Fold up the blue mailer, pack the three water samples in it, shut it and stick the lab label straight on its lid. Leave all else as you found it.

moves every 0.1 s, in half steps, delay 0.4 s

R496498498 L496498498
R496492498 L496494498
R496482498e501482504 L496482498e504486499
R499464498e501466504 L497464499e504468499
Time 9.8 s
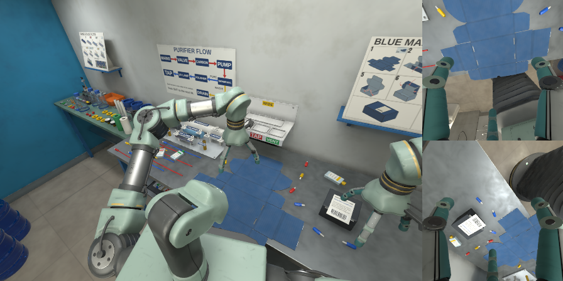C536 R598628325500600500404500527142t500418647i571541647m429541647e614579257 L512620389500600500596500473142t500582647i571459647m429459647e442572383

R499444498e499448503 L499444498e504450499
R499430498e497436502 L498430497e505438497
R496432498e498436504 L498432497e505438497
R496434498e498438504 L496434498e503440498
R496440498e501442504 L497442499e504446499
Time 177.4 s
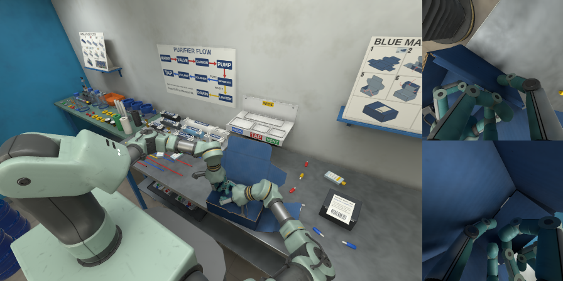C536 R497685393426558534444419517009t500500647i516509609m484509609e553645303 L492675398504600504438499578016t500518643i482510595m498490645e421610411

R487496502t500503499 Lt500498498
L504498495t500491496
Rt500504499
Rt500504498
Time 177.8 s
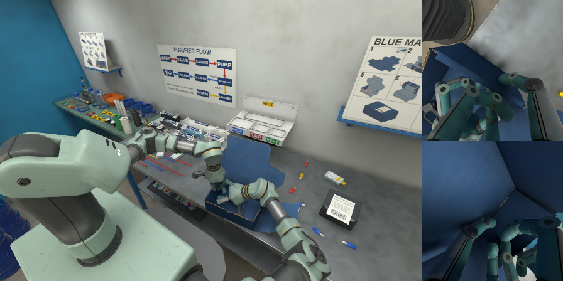C536 R494685394426558534444419517010t500498647i516509609m484509609e551645305 L491675398503600504437499578015t500523643i482510595m498498644e420609411

hold
Rt500504498 Lt500492497m501502499
R488496501t500504498 L505498494
R486496505 L507498493
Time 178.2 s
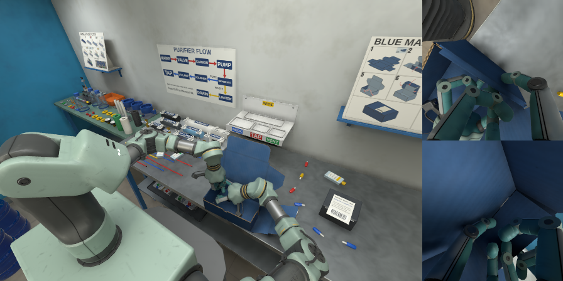C536 R493685395426558535444419517010t500499648i516509609m484509609e550645306 L491675398503600504437499578015t500525643i482510595m500500642e421609411

R485494506 L509498492
R483494507 L510498490
Rt500505497
hold
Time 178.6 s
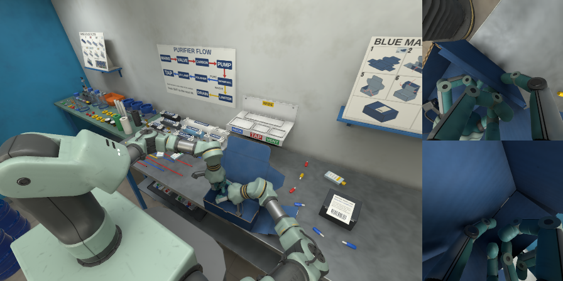C536 R493685395426558535444419517010t500499647i516509609m484509609e550645306 L491675398503600504437499578015t500525643i482510595m500500642e421609411

hold
hold
Rt500506497
hold
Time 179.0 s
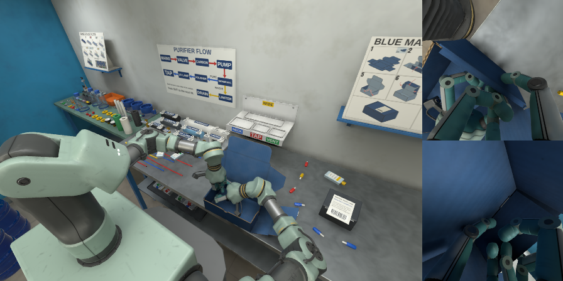C536 R492685396426558534444419517010t500499647i516509609m484509609e550645307 L492675398503600504437498578016t500525643i482510595m500502641e421609410

R499496498500500500500 L499498498500500500500
hold
Rt500506497
hold
R496496498 Lm500502499
hold
R492492498 L502500492
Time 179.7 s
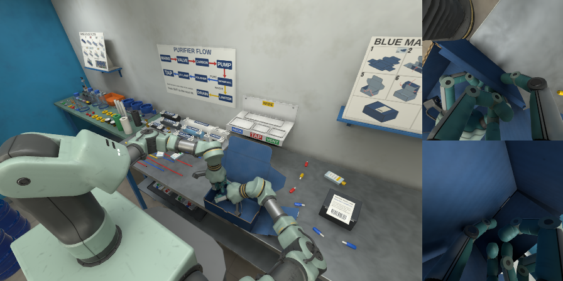C536 R492685396426558534444419517009t500500647i516509609m484509609e550645307 L492674398503600505437498577015t500524642i482510595m500501641e421609411

R486488500502498503500 L504502488500504500500m501502499
R484488501 L505502487
Rt500504498
R488490501
Rt500505497
Rt500506496
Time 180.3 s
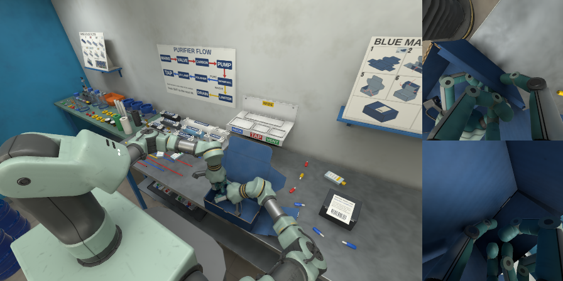C536 R492685396426558534444419517009t500500647i516509609m484509609e550645307 L492674398503600505437498578014t500524642i482510595m500501641e422609411

hold
L503500491m503500496
Rt500508496 Lm508503492
Lm513505489
Rt500508495 Lm513506488
Rt500508495 Lm512506488
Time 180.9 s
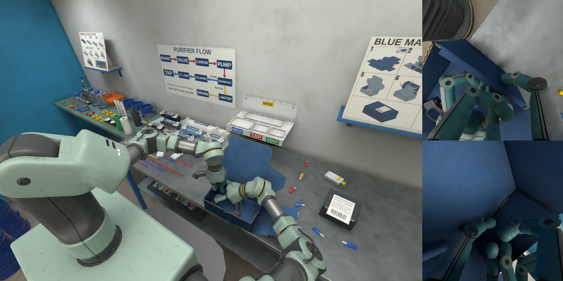C536 R491685396426557534445418517010t500498647i516509609m484509609e549645307 L492675398502600505438497578016t500525642i482510595m501502641e422609410

Lm510508489
Rt500508496 Lm507507491
Lm505507493
hold
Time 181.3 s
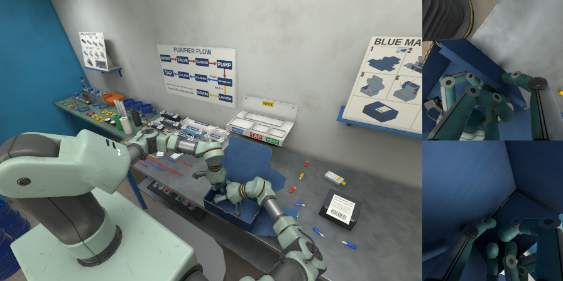C536 R491685396426557534445418517010t500499647i516509609m484509609e549645307 L492674398503600505437497578021t500526643i482510595m509502635e422609410

hold
R517490483498506494500
R541488464493510486500t500506497
R564484451485512471500
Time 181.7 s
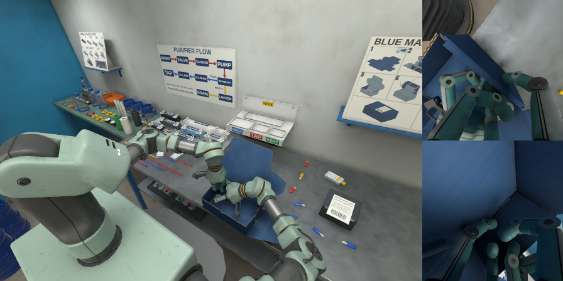C536 R491685396426557534445418517010t500501646i516509609m484509609e549645307 L492674398503600505437497578023t500527643i482510595m512503632e422609410

R575484443476510458500t500497502
R578480444471502444500t500494503
R575482446473492436500t500494503
R563486454488472433500
R550494463505450436500
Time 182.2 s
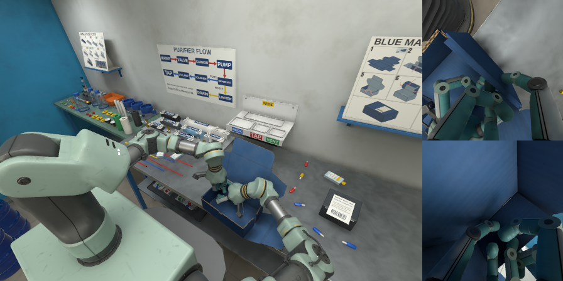C536 R495684392431563535441422521013t500507643i516509609m484509609e554643303 L492675397503600505438498578022t500525643i482510595m512502632e422609410

R538500471518432441500
R530502477522422448500
R525504480523416452500
R522510482520416455500
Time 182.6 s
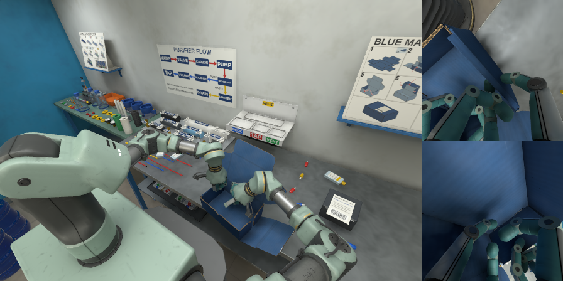C536 R507682384453585525420447528010t500501646i516509609m484509609e563629305 L493675397503600505438498578022t500524643i482510595m512502632e422609410

R517530486516426463500
R512546489511442470500
R506544491506464481500
R504530492t500498501 L499498498
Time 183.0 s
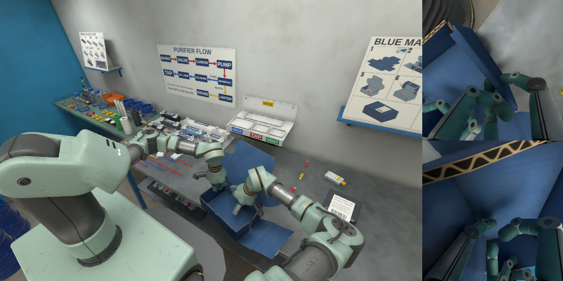C536 R514683380471594520404473489009t500500646i516509609m484509609e565619308 L492675397503600505438498578022t500524642i482510595m513502632e422609410

Rt500495503
hold
Rt500493505
Rt500492505
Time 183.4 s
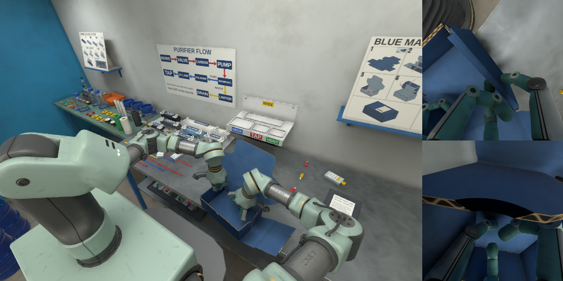C536 R516687379482596520411493456012t500504644i516509609m484509609e565616310 L492675397503600505438498578022t500524643i482510595m513502632e422609410

R500522493494502502500t500490506 L500496500500502500500
R499522491497518499500t500489507 L499496498500516500500
R498522489501538494500t500488507 L496496498500532500500
R496520488507554493500t500487508 L495496496500546500500
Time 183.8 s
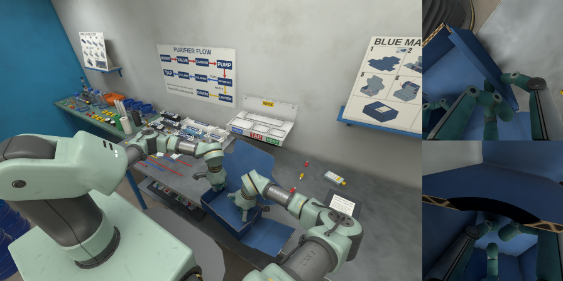C536 R517687379484596522412496453013t500506642i516509609m484509609e565616310 L492675397503600505438498578022t500524643i482510595m513501632e422610410

R495520486512562492500t500486508 L492496496501552502500
R495518486516566491500t500485509 L491496494501554502500
R494520487517564493500t500483510 L492498496501552502500
R495520489511548495500t500482510 L493498497500538500500m506510492
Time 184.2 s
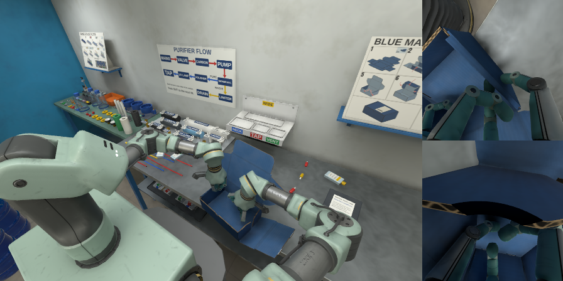C536 R517688379489596524408499462014t500507642i516509609m484509609e565616310 L492675396503600504445498584022t500524643i482510595m512501632e422609410

R497520492506530498500t500481510 Lm507510491
Rt500480511 Lm508510490
Rt500480511
R500522493497504499500t500479511
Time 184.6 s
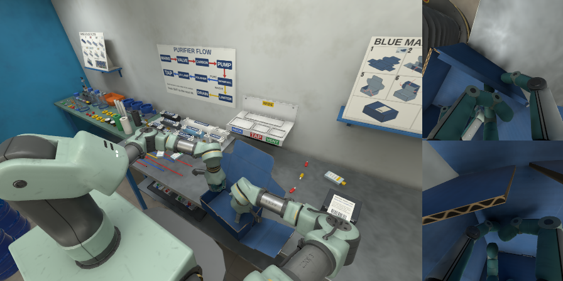C536 R517687378502594534400505493013t500507642i516509609m484509609e564620309 L491675396504600504470497595021t500526644i482510595m509499634e421607411

Rt500478511
R500524493t500478510
Rt500478510
Rt500478510
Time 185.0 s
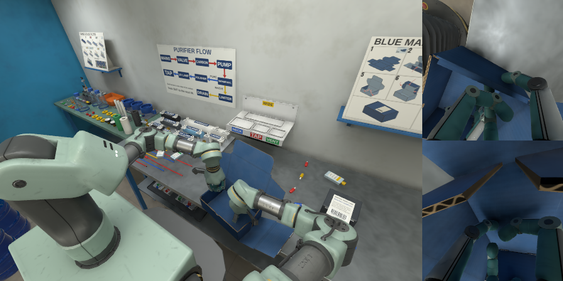C536 R517687378506593536400505502011t500504644i516509609m484509609e564621309 L491675396504600503475498597021t500527644i482510595m509499635e421606411

hold
Rt500478509 L497500499494502495500
L497500499485502486500
Rt500479508 L497500502478504479500
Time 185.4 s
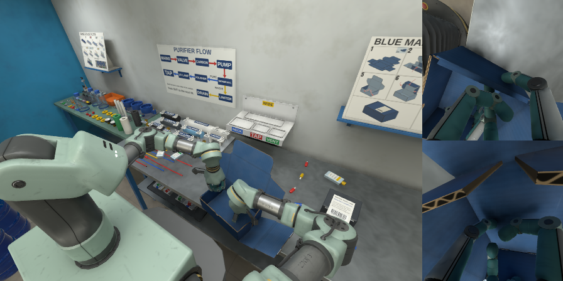C536 R516687378506593537400506502010t500501646i516509609m484509609e563621309 L491675396504600503475498597021t500527644i482510595m509499635e421606411

L497502502472504473500
L497504502470504470500
L497504502468502468500
L498506501473502475500
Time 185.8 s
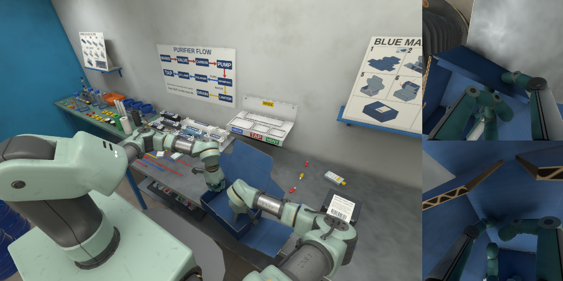C536 R516686378506593537400506502010t500499648i516509609m484509609e563621310 L491675396508600500476502597021t500527644i482510595m509499635e419607411

L500506500481502484500
L501508497
Rt500481507
Lt500491497
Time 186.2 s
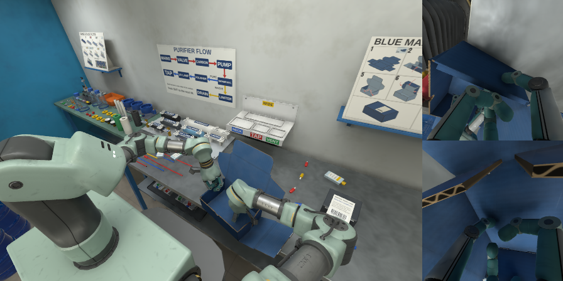C536 R516686378507593537400506502010t500498648i516509609m484509609e563621310 L490674396523596485478520595021t500527643i482510595m508497636e409613411

Rt500482507
hold
Rt500483506 L502512496m510513487
L502520496
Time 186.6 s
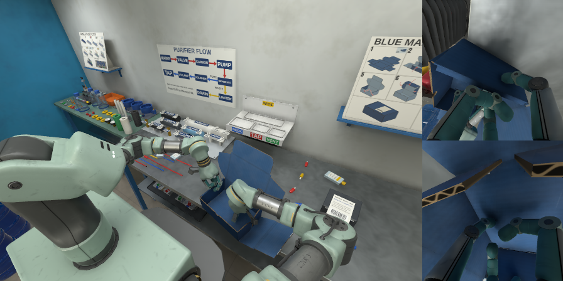C536 R516686378507593537400506502010t500498648i516509609m484509609e563621310 L490674396527594480479526594021t500527643i482510595m507496637e404615411

Rt500484506 L502526496
Rt500486505 L503532493
Rt500487506 L503536493498504501500
Rt500488506 L503540493i500501501
Rt500488506 L501540494499504503500i500501504
Li501501507
Rt500489505 L501534494i503500511
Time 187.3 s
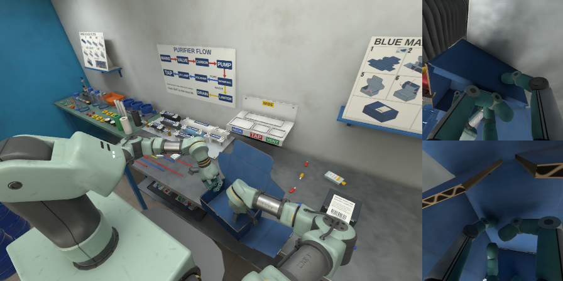C536 R516686378507593537400507502010t500498647i516509609m484509609e563621310 L490675396527594480479526594022t500527642i482510594m508495635e404616411

Rt500490505 Li506500513
L501532494
Rt500490505
Rt500491505
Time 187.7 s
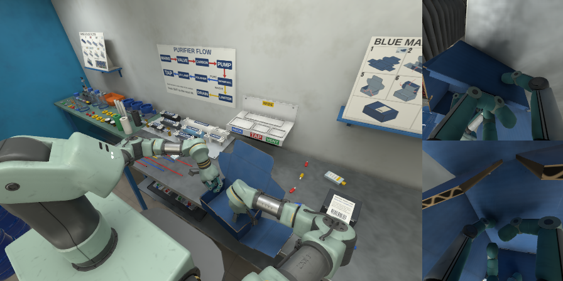C536 R516686378507593537400507502010t500498647i516509609m484509609e563621310 L490676396527595482479524595023t500527642i480511589m508495635e405617410

L501536494
Rt500492505 L501542494
L501544494
Rt500492505
Rt500493505
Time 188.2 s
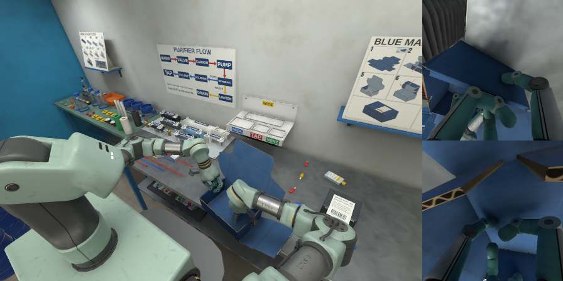C536 R517687379507593537400507502010t500499646i516509609m484509609e563621310 L490676396526595482478524595024t500527642i480511589m508495635e405617410

Li503499509
Li504499512
Li505498514
Lt500495499i506499514m506513492
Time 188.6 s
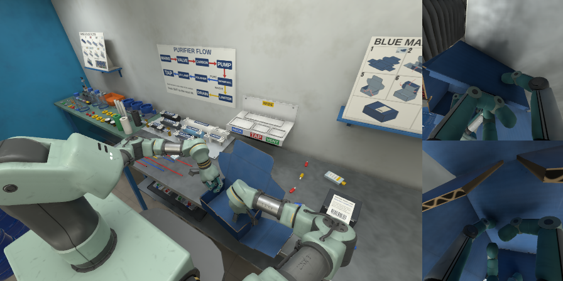C536 R517686378507593537400507502010t500499646i516509609m484509609e563621310 L490677396527595482478524595024t500527642i480511589m508495635e405617410

Lt500504499m495510500
Lt500504498i506500513m496510499
Lm497511499
Lt500502499i506500513m499512496
Lm502513494
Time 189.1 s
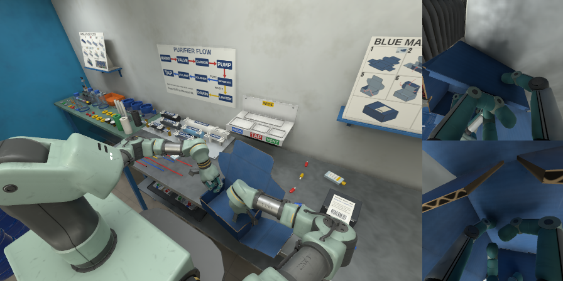C536 R517686378507593537400507502009t500500647i516509609m484509609e563621310 L490677396527595482479524595023t500527642i480511589m508495635e405617410

Rt500493504 Lt500501500m504514491
Li506500514m506515490
hold
hold
